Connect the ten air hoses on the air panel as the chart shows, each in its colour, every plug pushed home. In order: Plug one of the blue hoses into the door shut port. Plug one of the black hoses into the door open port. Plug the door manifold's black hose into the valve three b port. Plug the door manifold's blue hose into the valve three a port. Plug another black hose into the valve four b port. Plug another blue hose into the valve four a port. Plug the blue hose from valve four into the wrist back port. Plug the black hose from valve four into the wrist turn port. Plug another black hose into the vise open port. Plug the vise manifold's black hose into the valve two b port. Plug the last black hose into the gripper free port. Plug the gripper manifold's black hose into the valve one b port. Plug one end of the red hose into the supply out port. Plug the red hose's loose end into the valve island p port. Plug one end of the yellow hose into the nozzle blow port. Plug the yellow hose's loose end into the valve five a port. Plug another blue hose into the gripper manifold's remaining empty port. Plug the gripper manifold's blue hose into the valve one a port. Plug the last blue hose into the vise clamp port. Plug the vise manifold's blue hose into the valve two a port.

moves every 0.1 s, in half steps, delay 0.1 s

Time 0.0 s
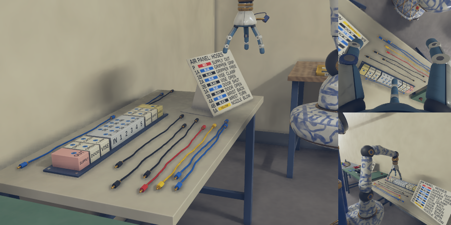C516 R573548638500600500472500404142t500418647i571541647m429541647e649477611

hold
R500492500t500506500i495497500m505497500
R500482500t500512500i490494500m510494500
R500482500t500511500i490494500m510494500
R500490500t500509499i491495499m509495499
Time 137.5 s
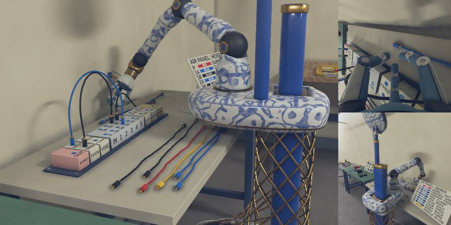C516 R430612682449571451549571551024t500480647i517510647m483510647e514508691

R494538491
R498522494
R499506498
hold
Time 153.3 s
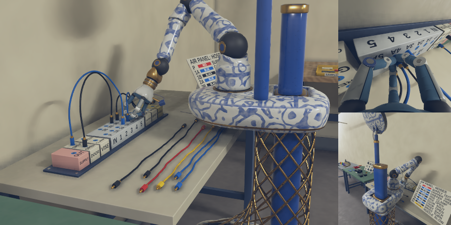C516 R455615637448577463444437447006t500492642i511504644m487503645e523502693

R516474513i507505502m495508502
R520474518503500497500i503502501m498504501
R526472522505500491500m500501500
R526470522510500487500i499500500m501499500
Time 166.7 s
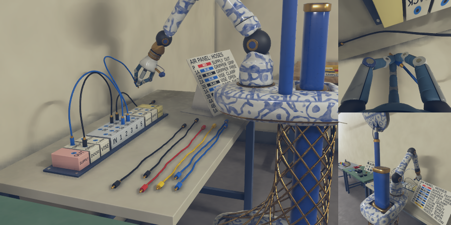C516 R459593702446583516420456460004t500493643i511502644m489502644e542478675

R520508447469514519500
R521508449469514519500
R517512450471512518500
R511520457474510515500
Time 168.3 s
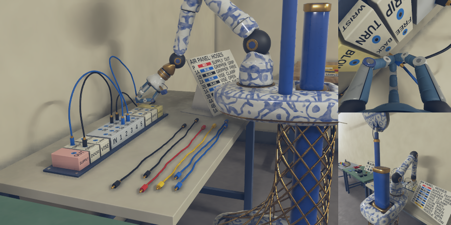C516 R461608682428570497430428497003t500493643i511502644m489502644e534488681

hold
hold
hold
R497506499500500504500
R493512498498500507500
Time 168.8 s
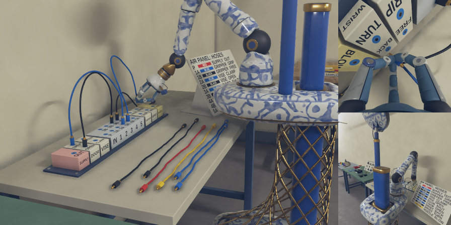C516 R461608682428570497430428497003t500493643i511502644m489502644e534488681

R493516498498500507500
R494514500500500506500
R497510499
R499508498501500502500
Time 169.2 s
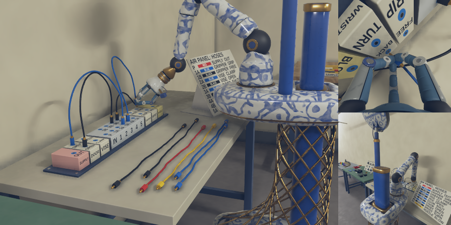C516 R459611681425566497434425497003t500493643i511502644m489502644e531492683

R499508498
R500508500
R500506500
R500504500
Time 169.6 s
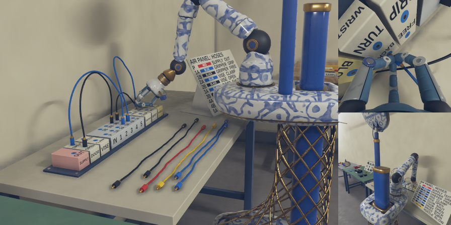C516 R459612681425566497434425497003t500493643i511502644m489502644e529493683

R503504501
hold
R504502500
hold
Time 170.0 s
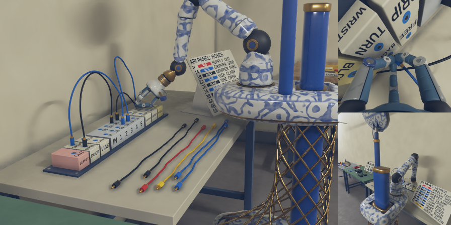C516 R459613681424565497435424497003t500493643i511502644m489502644e529494683

hold
hold
hold
hold
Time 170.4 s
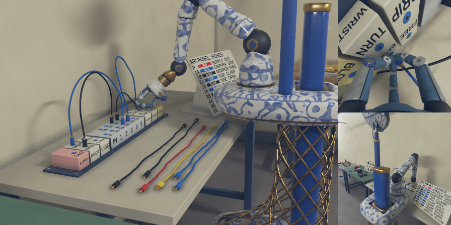C516 R459613681424565497435424497003t500493643i511502644m489502644e529494683

hold
hold
hold
R500500500
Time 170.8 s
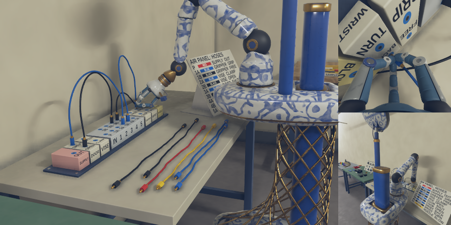C516 R460613681424565497435424497002t500494642i511502644m489502644e529494683

hold
R500500500499500498500t500516489i473488478m528488478
R500504500500500494500t500517488i472488477m529487477
R502508499500500489500m529487476
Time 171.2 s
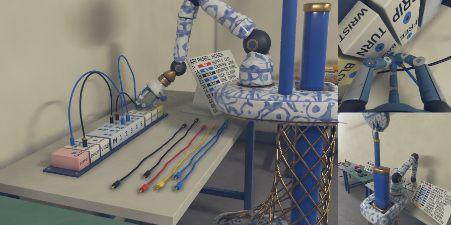C516 R460613681425566497434425497002t500494642i510502644m489502644e529494683

R502508499501500487500
R502508499500500485500t500516488
R503510501500500485500i471487476
R503514501500500485500
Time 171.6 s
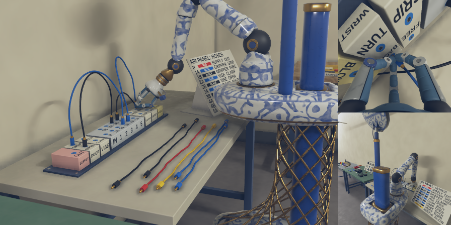C516 R459614681430572497428430497002t500495642i510503644m489503644e529493682

R504516500500500485500
R504516500501500487500
R504518500
hold
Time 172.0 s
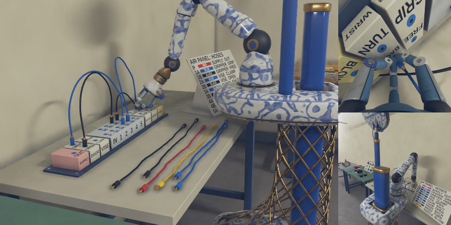C516 R460616681436577497423436496001t500498640i511504644m489503644e529492681

R504514500
hold
hold
hold
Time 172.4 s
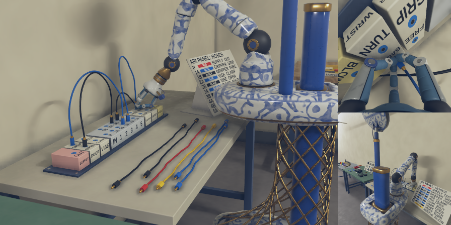C516 R460616681437577498423437496001t500499639i511504644m489503644e529492680

hold
R503510501t500510493i473486478m528487478
R503506501t500500499i484493489m517493489
R502500499499500492500t500486505i500502499m500503499
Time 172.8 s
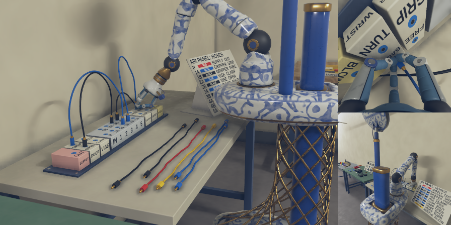C516 R460616681437577498423437496001t500498640i511504644m489503644e529492680

R500494500500500489500t500480507i508506502m493507502
R498490501500500489500i509508503m492508502
R496486500500500489500t500483506i509508503m492509503
R496488500500500489500t500485505i503503502m496504502
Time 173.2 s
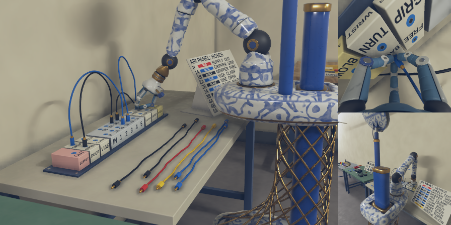C516 R460615681441581497419441496016t500488643i516508645m484508645e531490680

R496488500500500489500t500487504m499501500
R496488500501500491500t500489504i499499500m501499500
R496488501501500491500
Rt500496502m501499500
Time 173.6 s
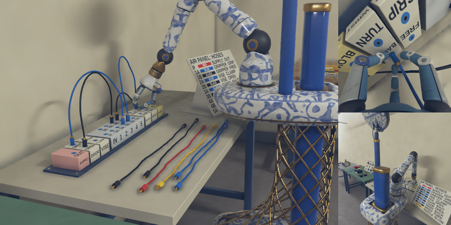C516 R459612681448585498415447496031t500475647i520512647m481512647e532488680

R498496501t500501500
Rt500506498
Rt500507498
Rt500507499i497498500m502498500
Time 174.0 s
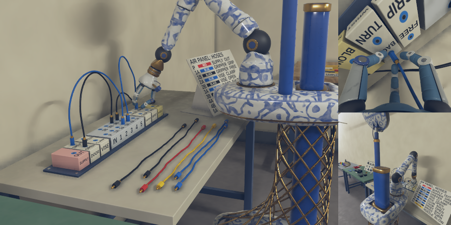C516 R459611681450586498414450496031t500474648i519511647m481511647e533488680

Rt500507499i495497500m504497500
Rt500506500m504497500
Rt500506500i495497500m505497500
Rt500505500i495497500m505498500
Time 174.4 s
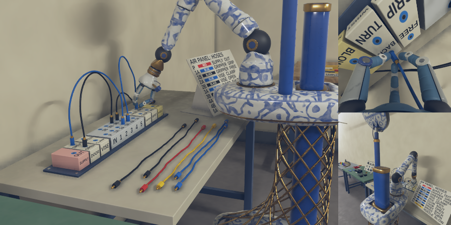C516 R459611681450586498414449496020t500482647i516509647m484509647e533488680

Rt500506500i495497500m505497500
Rt500503498i495497497m505498497
Rt500510494i486492491m514492491
Rt500517489i477487483m523487483
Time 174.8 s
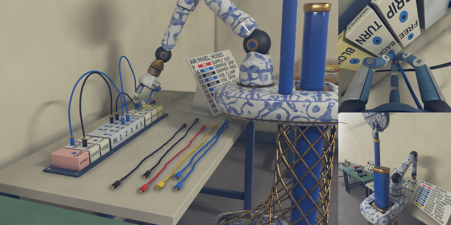C516 R459611681449586498414449496012t500488647i513507648m487507648e533488680

R500500500t500521487i473485479m527485479
Rt500521487i471485478m528485478
Rt500521487i471485478m529485478
Ri471485477
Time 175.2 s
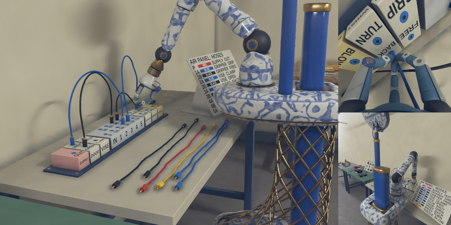C516 R459611681450586498414450496008t500490645i512506646m488506646e533488680

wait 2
R500500500
R502504499
R502506499
R503510501
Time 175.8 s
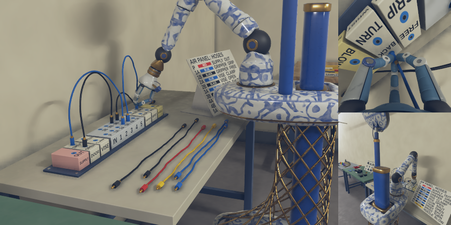C516 R459611681450586498414450496008t500490645i511506646m488507646e533488680

R503512501
R503516501
R502518499501500497500
R504520499500500496500
